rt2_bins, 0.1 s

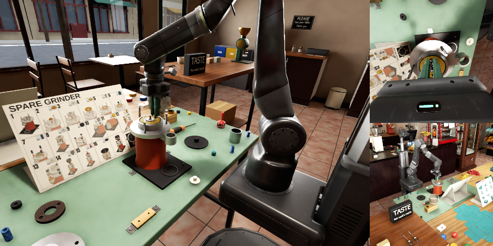R 475 127 217, 0 0 -100, -100 -1 0, 8. Base. Camera -53 606 515, 56 -71 -43, -77 -64 5

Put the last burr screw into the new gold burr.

0 128 128 126 128 128 128 254 128 128 128
